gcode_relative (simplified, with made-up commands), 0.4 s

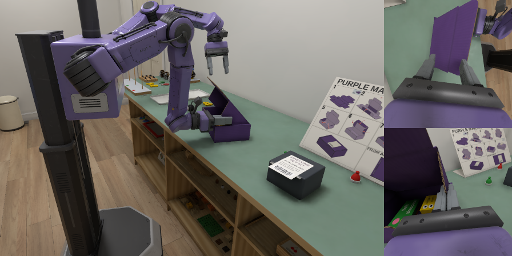R 540 -99 896, 100 0 -4, 0 -100 1, 6. L 541 74 1053, 6 -42 -90, -100 1 -7, 60. Base. Camera 225 -967 1274, 17 89 -42, 98 -18 1

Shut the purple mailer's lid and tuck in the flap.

T1 G91 G1 X0.0 Y0.0 Z0.0 A0.0 B0.0 C0.0 S0.0
T2 G91 G1 X-0.4 Y-39.1 Z-5.8
